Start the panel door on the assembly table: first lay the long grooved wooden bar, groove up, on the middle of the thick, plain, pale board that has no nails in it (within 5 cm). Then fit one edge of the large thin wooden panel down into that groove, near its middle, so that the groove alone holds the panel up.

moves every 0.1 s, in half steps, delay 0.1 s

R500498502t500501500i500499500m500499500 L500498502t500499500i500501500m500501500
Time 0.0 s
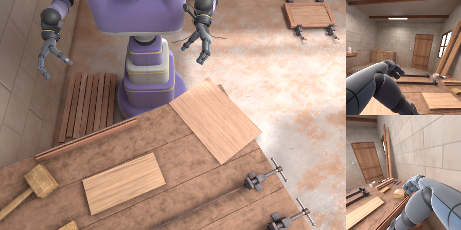C564 R389697393550562440430489430082t517489604i526592607m507592607e370706504 L519684401447561441442524578083t517511604i526408607m507408607e544709504

R500494502500498500500t500511501i500488500m500488500 L500494498498502500500t500489501i500512500m500512500
R498488500502496502500 L497490493494504497500
R497478495503490507500t500514501i500489500m500489500 L495482485489506494500t500485501i500511500m500511500
R493468493502484509500t500506500 L491474474483510491500t500487500i500511500m500511500
R494458489504480513500t500506500i500495500m500495500 L486466465476514487500t500487500i500512500m500512500
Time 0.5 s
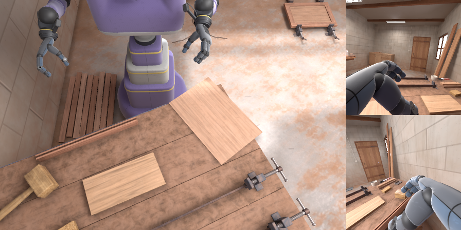C564 R388693392552565445435487425060t517503606i526579607m507579607e363703500 L518681397447559439446532578058t517495606i526422607m507422607e546708501

R497450485505478515500i500495500m500495500 L483460458472516487500t500494500i500511500m500511500
R499446482505476517500t500510500i500494500m500497500 L483458458470516484500t500495500i500505500m500505500
R502446480505476519500t500501500i500499500m500500499 L483456460471516482500t500499500i500501500m500501500
R508446479506478521500i500499500m500499500 L482456464471516480500t500490499i500506499m500503499
R512448480506480523500 L484454465471516480500t500501500i500501500m500501500
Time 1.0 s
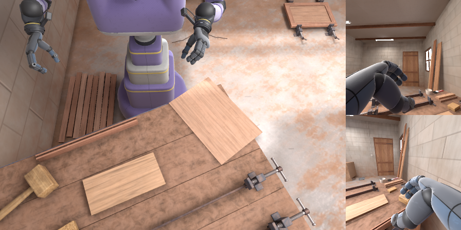C564 R388682388551575457453482414050t517509606i526575607m507575607e351695488 L514671386446551433463556574041t517488606i526431607m507431607e552706491

R517450477506482523500 L486454467471516480500t500492499i500508498m500505499
R521452475505484525500 L485454471471514480500t500503500i500499500m500499500
R523456474505484525500 L484456475471514478500i500499500m500499500
R525460474505486525500 L486456477471514478500
R527462475505488527500 L488458479471512478500
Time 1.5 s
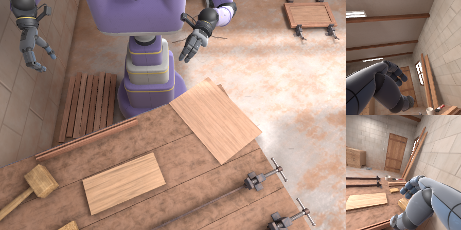C564 R393670381538587469472479406052t517506605i526574607m507574607e345683467 L510659377446544428485579559036t517485605i526434606m507434606e561699479

R529466473505488527500 L487458481472510476500
R529468473505488527500 L487458483472510474500
R529472473505490527500 L488460488474512475500
R529474473505492529500 L492462490474510475500
R529478473505492529500 L493462493474510475500
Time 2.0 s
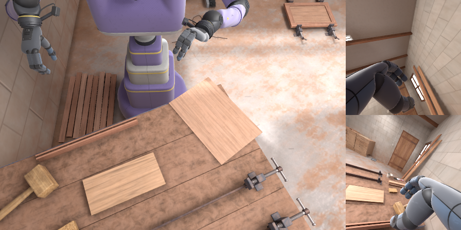C564 R400662372514596477488479403052t517506605i526574607m507574607e352671445 L507647371448537423513593535038t517486605i526433606m507433606e573686467

R527480475505490527500 L493464495474510475500
R525482474505490527500 L493464495477508473500
R525484474505490529500 L494466497477508471500
R525486476503490529500 L498468500477508471500
R522488478503490529500 L500472500477506471500
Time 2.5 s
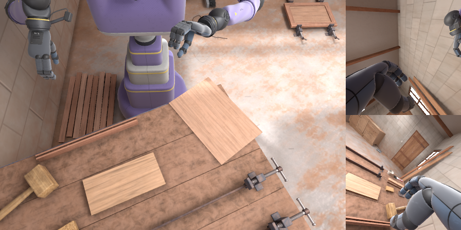C564 R407658365490598482502482402052t517506605i526574607m507574607e361662433 L506638369451532419538591513038t517486605i526433606m507433606e583669460

R519490477503490529500 L500472502477506471500
R517492477503490529500 L502474502477508469500
R515494476501490527500 L504478503477506469500
R514494478501490527500 L507480505479506470500
R510496479501490529500 L509480506479506470500
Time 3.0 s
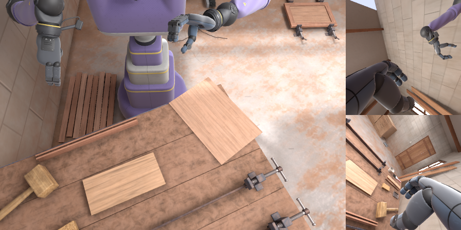C564 R410657359468593482515486402052t517506605i526574607m507574607e367657428 L507632369455528415560580494038t517486605i526433606m507433606e588654458

R508498479501490529500 L513480507480506468500
R506498481501488529500 L513486507482506468500
R506498481499488528500 L517486505482506468500
R503500482499488526500 L519488506484506468500
R501500482499488526500 L521488506484506466500
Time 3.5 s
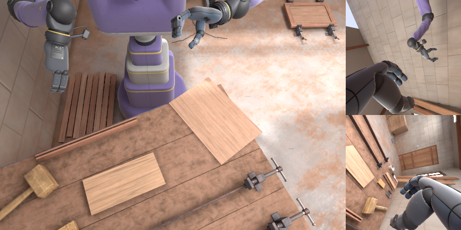C564 R412657352445580478529493404052t517506605i526574607m507574607e373651424 L512628370459525412582553477038t517486605i526433606m507433606e593633461

R497500483499488528500 L523490506484506466500
R497500485497488526500 L528492505484504466500
R496502489498488522500 L529494506484506466500
R496502491497490516500 L534494504484506465500
R495500495498494512500 L536494505486506465500
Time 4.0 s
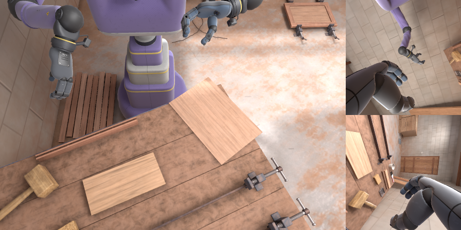C564 R412657347431566470540499408052t517506605i526574607m507574607e374649423 L520626371462524411592521467038t517486605i526433606m507433606e594622465

R496498499 L540496505486506465500
L542498504486506465500
R500498502500500500500 L546498505488506465500
L546498505488506465500
L546500505488504467500
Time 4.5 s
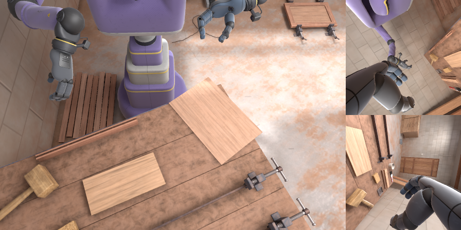C564 R411657347430564469541500409052t517506605i526574607m507574607e374649423 L531626372466526410592490462038t517486605i526433606m507433606e595618468

L542500504491504472500
L532500504494504477500
L520498504495502485500
L510498502498502491500
L504498503
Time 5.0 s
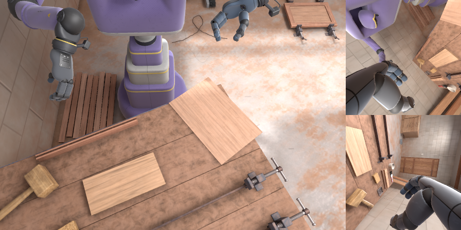C564 R411657347430564469541500409052t517506605i526574607m507574607e374649423 L540627372468526409586468461038t517486605i526433606m507433606e596616470

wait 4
R497496504 L497496504
R495496505 L495494505
R495494505
hold
L497496504
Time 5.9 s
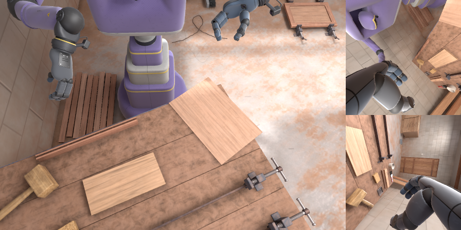C564 R411657347430564469541500409052t517506605i526574607m507574607e374649423 L540627372468527409586468460038t517486605i526433606m507433606e596616470

hold
hold
R497502504 L500500502
R498508502e502510498 L500506502e501518494
R498516502e505524497 L498514502e501532492
R500522502e507536495 L498522502e501540492
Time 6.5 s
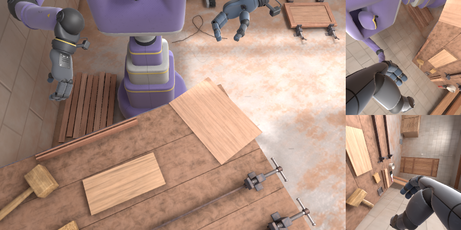C564 R411659347430564469540500409052t517506605i526574607m507574607e374651423 L540629372468527409586468460038t517486605i526433606m507433606e596620470

R500528502e507542495 L498528502e501544492
R497534504e505548495 L497534504e501548492
R497542504e505556495 L497540504e501554492
R498548502e505558495 L498546502e503558493
R498552502e505558497 L498550502e503558493
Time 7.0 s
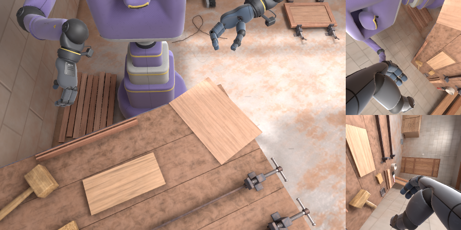C564 R411669347430564469541500409052t517506605i526574607m507574607e374662422 L540638372468527409586468460038t517486605i526433606m507433606e597630469

R498542502e503550494 L498542502e503548494
R499538504e503548493 L498538502e501546494
R499538504500500500500e503550493 L497538504e501550492
R498540502e503550493 L497538504e501550492
R498536502e501548492 L498536502e501546492
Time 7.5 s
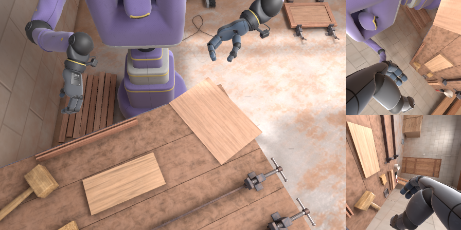C564 R411681347430564469541500409052t517506605i526574607m507574607e375676421 L540650372468527409586468460038t517486605i526433606m507433606e598644468

R498538502e501548492 L500538502e501548492
R498538502e501548492 L498536502e501548492
R498540502e501550492 L498540502e501548492
R499540504e502550490 L498538502e501548492
R500542502e502552490 L500540502e503550493
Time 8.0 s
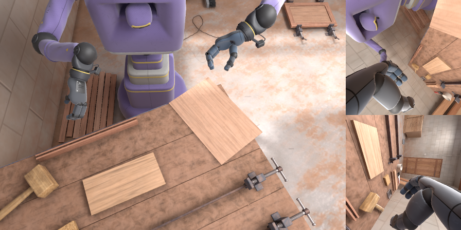C564 R411694347430564469541500409052t517506605i526574607m507574607e374692419 L540663372468527409586468460038t517486605i526433606m507433606e599660467

R498540502e502552490 L497538504e503550493
R498542502e502552490 L497542504e503550493
R497540504e502552490 L498540502e502550490
R498540502e502550490 L498538502e502550490
R500536502e502548488 L498536502e501546492
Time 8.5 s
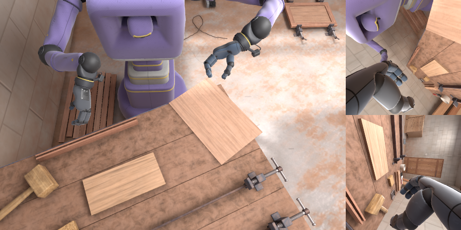C564 R411705347430564469541500409052t517506605i526574607m507574607e374706416 L540675372468527409586468460038t517486605i526433606m507433606e600673465

R498540502e502550488 L500538502e503548493
R498540502e502550488 L498538502e502548490
R498538502e502548488 L497538504e502548490
R497538504e502550488 L499538504e503548493
R497536504e503550486 L500538502e502546490
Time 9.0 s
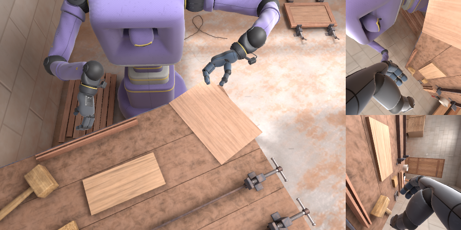C564 R411716347430564469541500409052t517506605i526574607m507574607e374720413 L540686372468527409586468460038t517486605i526433606m507433606e601686464

R498540502e503552486 L498540502e502548490
R500542502e503552486 L498540502e502550490
R499540504e503552486 L497538504e502550490
R497538504e503552486 L497538504e504548491
R498540502e505552487 L498540502e503548493
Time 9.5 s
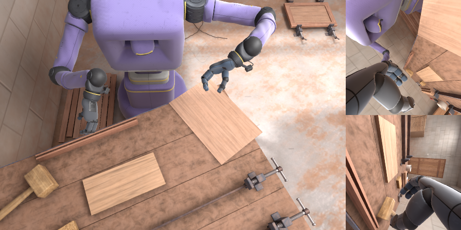C564 R411728347430564469541500409052t517506605i526574607m507574607e374734410 L540697372468527409586468460038t517486605i526433606m507433606e602699463

R500536502e505550485 L500536502e502546490
R500536502e505550485 L499534504e502546490
R497538504e505554487 L497536504e503548493
R497538504e505554487 L498538502e503546493
R499536504e505552485 L499534504e503546493
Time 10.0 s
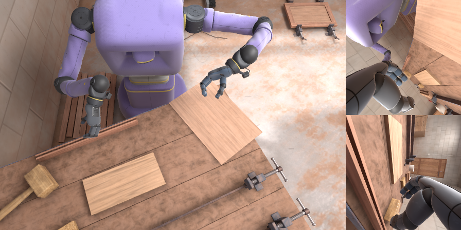C564 R411737347430564469541500409052t517506605i526574607m507574607e375745407 L540707372468527409586468460038t517486605i526433606m507433606e603709462

R499530504e506548481 L499528504e502546490
R499522504e508542481 L497524504e502542488
R498514502e507532487 L497516504e501530492
R497506504e507520495 L499506506498500500500e501518494
Re504512499
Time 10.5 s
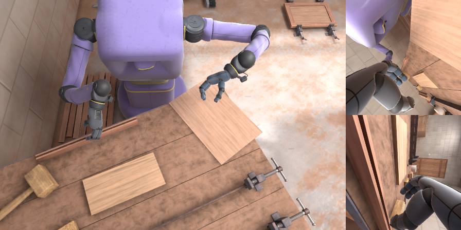C564 R411744347430564469541500409052t517506605i526574607m507574607e376758403 L540714372468527409586468460038t517486605i526433606m507433606e604720462

hold
hold
hold
hold
R496512499t500505500i500495500m500495500
R493528495
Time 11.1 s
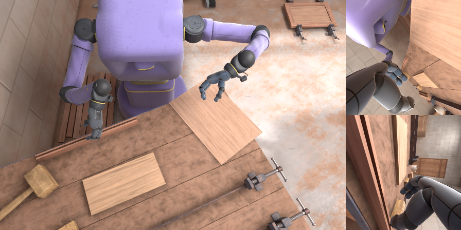C564 R411745347430564469541500409051t517507605i526573607m507573607e376759403 L540714373468526409586467460038t517486605i526433606m507433606e604720461

R486548489t500505500i500495500m500495500
R482562486502500500500t500504500i500495500m500495500
R485558491t500504500i500495500m500495500
R489544496t500504500i500495500m500495500
R492528499t500504500i500495500m500495500
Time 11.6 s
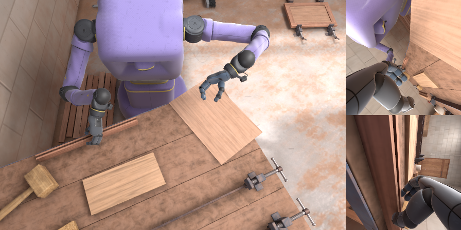C564 R408758344430564470541501409037t517513605i526566607m507566607e373764408 L540714372468527409586467460038t517486605i526433606m507433606e604720461

R496516499t500504500i500495500m500495500
Rt500504500i500495500m500495500
R498500502t500499500i500494500m500494500
Ri500495500m500495500
Ri500494500m500494500
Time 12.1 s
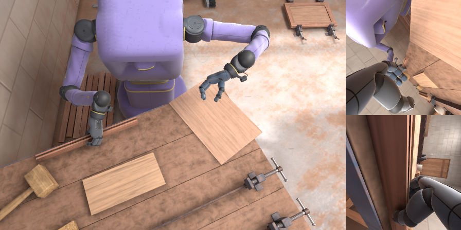C564 R407762344430564470541501409026t517515606i526557607m507557607e371767410 L540714373468527409586467460038t517486605i526433606m507433606e604720461

Ri500494500m500494500
Ri500494500m500494500
Ri500494500m500494500
Ri500494500m500494500
Rt500508499i500496498m500498499
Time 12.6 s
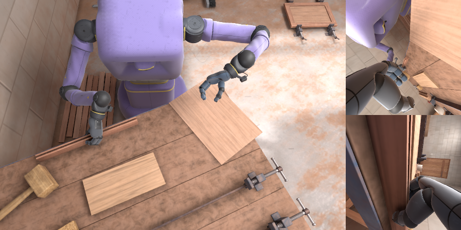C564 R407762344430564470541501409020t517514606i526549607m507549607e371767410 L540714372468527409586467460038t517486605i526433606m507433606e604720461

Rt501522496i500490494m500495497
Rt503533490i500483489m500492495
R500498502t503534488i500480488m500489494
Rt504535487i500477487m500486494
hold
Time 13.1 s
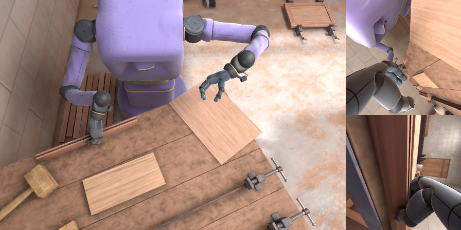C564 R407762344430564470541501409015t517518606i526549607m507549607e371767410 L540714373468527409586467460038t517486605i526433606m507433606e604720461

hold
R500498500
hold
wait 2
R509492506
R521482510
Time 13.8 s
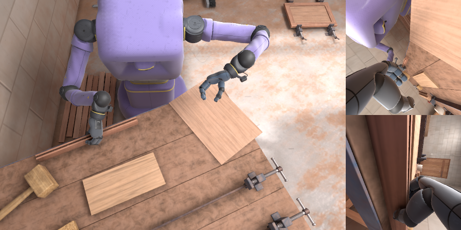C564 R407762344430564470540501409015t517518606i526549607m507549607e372766410 L540714373468527409586467460038t517486605i526433606m507433606e604720461

R537464517
R551450524
R551454522
R542462514e556498484
R537468509e596538508
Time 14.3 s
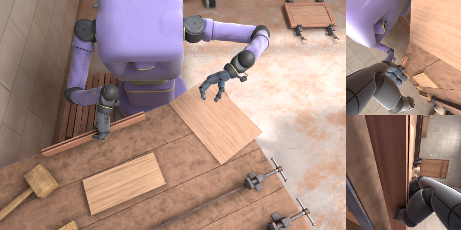C564 R419753348430564469541501409015t517518606i526549607m507549607e384764404 L540714373468526409586467460038t517486605i526433606m507433606e604720461

R535472509e609544516
R544474494e587514504
R553472469
R560480442498498500500
R557494421e532450471
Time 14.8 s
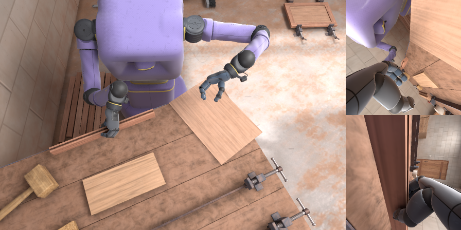C564 R431746344430564470541502409015t517518606i526549607m507549607e406764403 L540714373468527409586467460038t517486605i526433606m507433606e604720462

R555500411500496500500e515432462
R552500408e513420462
R549502412e522416468 L497496504
R546502417e531416477
R541504424498496498500e541422485
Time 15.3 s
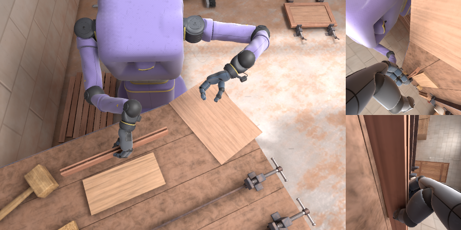C564 R446747320430564469542502409015t517518606i526549607m507549607e412744394 L540714373468527409586467460038t517486605i526433606m507433606e604720462

R535510433e548430495
R528516446e555440502
R519524463500498498500e546460506
R510530479e535478507
R501526492e517494505
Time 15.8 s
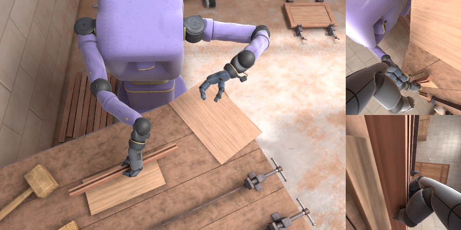C564 R454752305430564468543502410015t517518606i526549607m507549607e424731395 L540714373468527409586467460038t517486605i526433606m507433606e604720462

R498518500e507498503
R497512504e504500501
Re504496501
hold
R497500504
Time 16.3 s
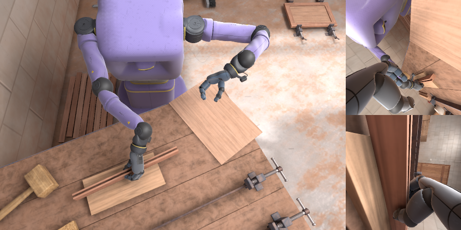C564 R455756305431564467544501410015t517518606i526549607m507549607e424730395 L540714373468526409586467460038t517486605i526433606m507433606e604720462

hold
hold
Rt502526493i500484492m500491496 L502490511501496496500
R497498504t501508499i500495498m500497499 L510482522503494493500
Rt500499500i500501500m500501500 L521470539505492487500
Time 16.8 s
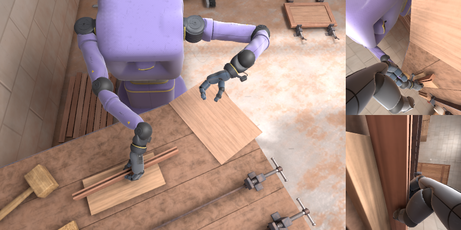C564 R455756304431564467544501410016t516517606i526549607m507549607e424730395 L541713374470528409586466462038t517486605i526433606m507433606e604720463

Rt500497500i500504500m500504500 L530462555506488481500
Rt500496500i500507500m500507500 L540456570505486474500
R495494505t501487499i500523499m500518499 L548454582506486471500
R495484503t501489499i500519499m500515499e500484498 L555460588504488470500
R495470505t500497499i500513499m500513499e499472496 L559470588500492469500
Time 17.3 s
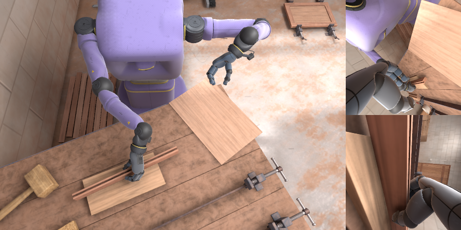C564 R455756305431564467544502410030t517511606i526558607m507557607e424730395 L550705389485536408582453468038t517486605i526433606m507433606e604717471

R490454508t500504500e487466493 L561484587497496471500
R485446515e471464491 L565494587493498472500e487506593
R467448526e440468485 L568510582489502472500e477518610
R450456539e413478484 L570526574487508473500e467528614
R436466551e399490487 L566540559484510475500e460540604
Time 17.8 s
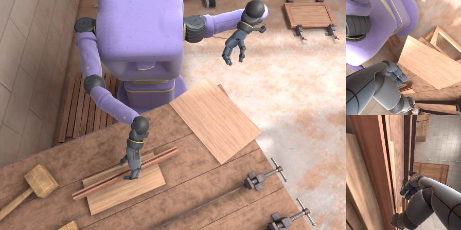C564 R450745308431564467544501410045t517510605i526570606m507570606e409721391 L569703414498532405566429475038t517487605i526433606m507433606e599720501

R428474560 L566552547480512476500e455550589
R421476563 L564564530478514476500e456560571
R419476564 L562576516476514477500e458564553
R423478561 L557584498478514478500e465560534
R433480553 L554586482478514478500e474550518
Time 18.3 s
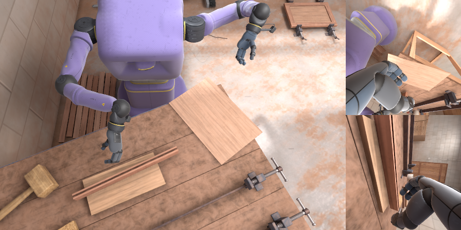C564 R430738324431564467544501410045t517510605i526570606m507570606e382720392 L587720423492513401546413484038t517487605i526433606m507433606e587736520

R450484539 L548586462480512478500e490538498
R467488526 L540584450484510479500e503530486
R483490515e489502504 L533578441486508477500e513518474
Re498504500 L529574430490508480500e523510464
R498496502 L525566423492506480500e531502453
